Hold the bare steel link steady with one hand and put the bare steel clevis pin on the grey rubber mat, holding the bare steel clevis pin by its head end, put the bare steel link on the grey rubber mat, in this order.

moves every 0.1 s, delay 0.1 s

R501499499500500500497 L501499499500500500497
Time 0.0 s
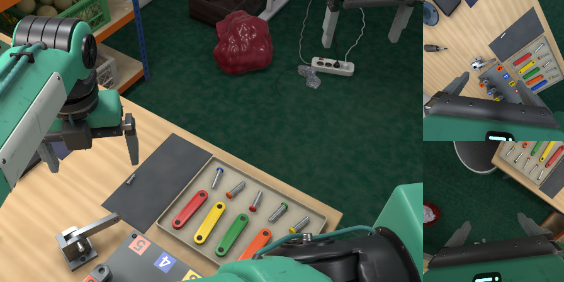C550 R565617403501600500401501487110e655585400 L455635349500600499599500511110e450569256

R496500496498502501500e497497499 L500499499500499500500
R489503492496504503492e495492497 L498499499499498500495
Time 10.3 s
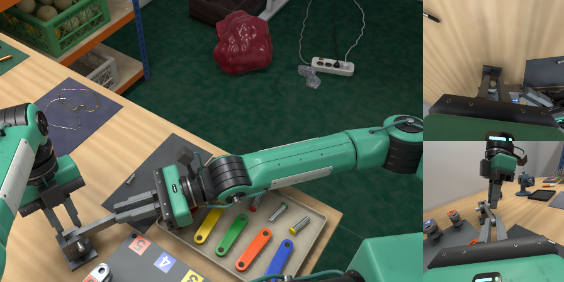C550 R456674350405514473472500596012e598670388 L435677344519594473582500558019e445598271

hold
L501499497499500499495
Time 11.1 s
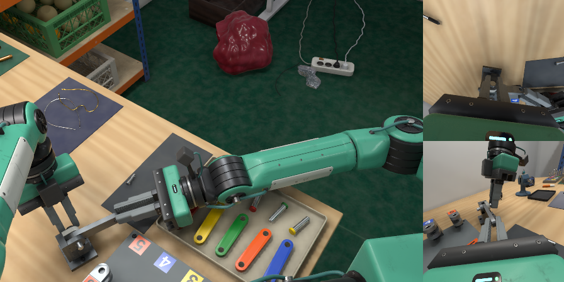C550 R456674350405514473472500596012e598670388 L435677345520594472582500558014e445599272

R500499499e498498499 L492498511
Re498498499 L491498512
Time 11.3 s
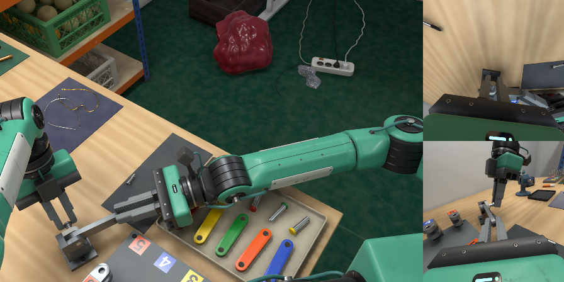C550 R456674350405514473472500596012e598670388 L433677347520594472582500558014e443600274

L492498512
L492498511
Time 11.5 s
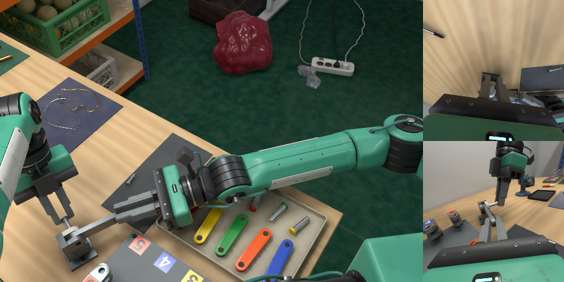C550 R456674350405514473472500596012e598669388 L431677350520594472582500558014e442601276

L494498509
L495499507
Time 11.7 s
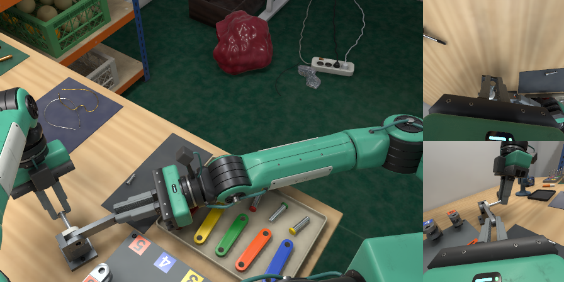C550 R456674350405514473472500596012e598669388 L429677352520594472582500558014e441602279

L498499504
hold
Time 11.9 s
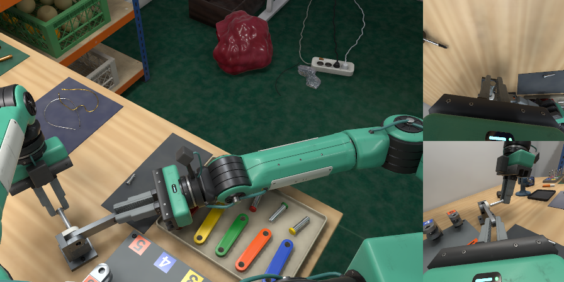C550 R456674350405514473472500596012e598669388 L428677354520594472582500558014e441603280

hold
hold
L499492501500502500500
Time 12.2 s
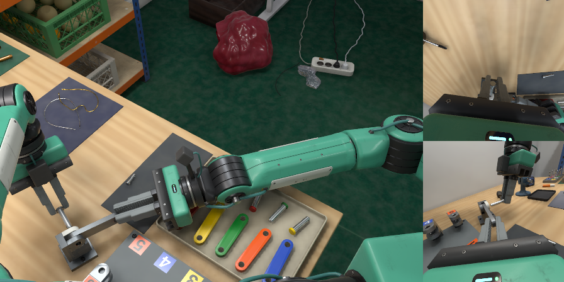C550 R456674350405514473472500596012e598669388 L428677354520594472582500558014e440603281

L499485505500504500500
L508482514501508501500
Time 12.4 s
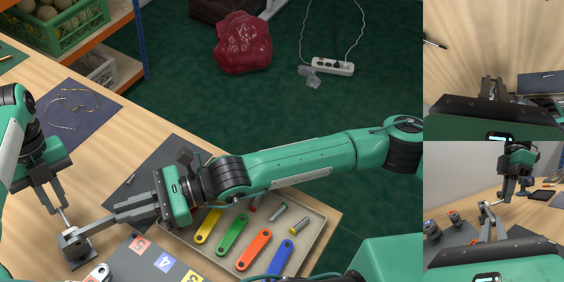C550 R456674350405514473473500596012e598669388 L428676354520594472582500557014e440603281

L520483522502512501500e503492519
L532489528502513501500e504490524
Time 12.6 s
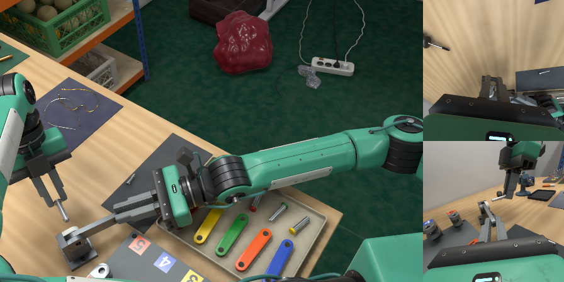C550 R456674350405514473472500596012e598669388 L429673357518594472585500552014e441602283

L540496531503513501500e504491527
L543500531503513500500e506490530
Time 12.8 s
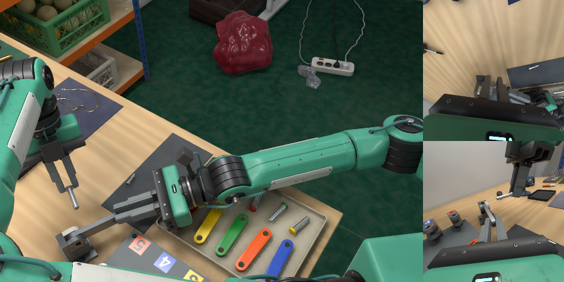C550 R456674350405514473472500596012e598669388 L435670363514595471590500544014e442599288

L543500531503513500500
L543500532503513500500
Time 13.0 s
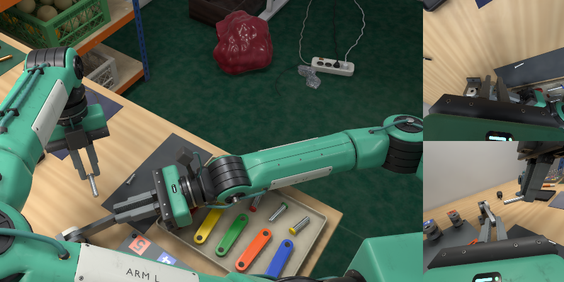C550 R456674350405514473472500596012e598669388 L444670370511595472594500535014e443597294

L543500532503513500500
L544501532503513500500
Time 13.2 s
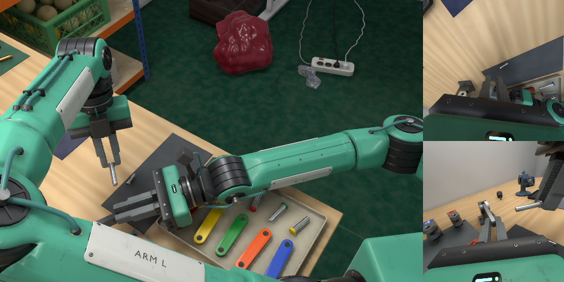C550 R456674350405514473472500596012e598669388 L452670377507596473597500525014e446594301

L543500531503513500500
L543500531503513500500e515495538
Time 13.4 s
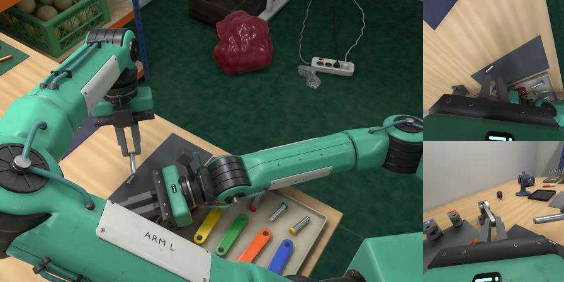C550 R456674350405514473472500596012e598669388 L462671384505596474599500516014e449591309

L541502530502512500500e510503537
L535510526502510500500e503513534
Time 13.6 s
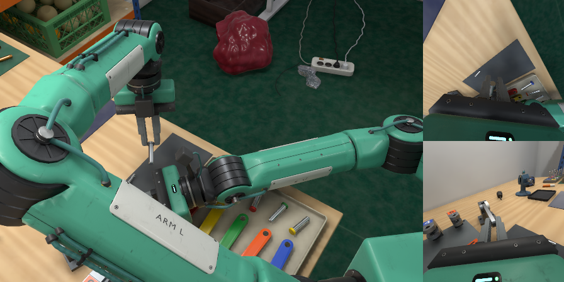C550 R456674350405514473472500596012e598669388 L471671391502597475600500506014e452590317

L526519520502507500500e500516528
L514524510502504500500
